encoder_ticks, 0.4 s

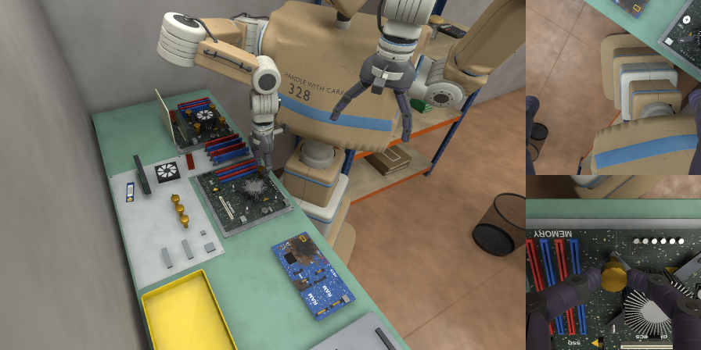R joints 110 6 -107 135 -67 2 164, 230 -114 64, 0 0 -100, 61 80 0, 16, tips 0 -17 144, 0 16 145. L joints 161 17 -111 108 -69 62 -90, 279 154 352, 0 0 -100, 0 -100 0, 126, tips 0 75 146, 0 -74 147. Torso joints 458. Base. Camera 846 180 719, -64 -30 -71, -45 89 3
3296,2111,835,3579,1283,2075,3917,16,0,-17,144,0,16,145,3879,2241,783,3282,1259,2758,1029,126,0,75,146,0,-74,147,458,0,0,2048

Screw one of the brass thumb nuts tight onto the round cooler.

3299,2104,836,3577,1281,2078,3815,18,0,-19,144,0,18,145,3879,2241,783,3282,1259,2758,1029,126,0,75,146,0,-74,147,458,0,0,2048
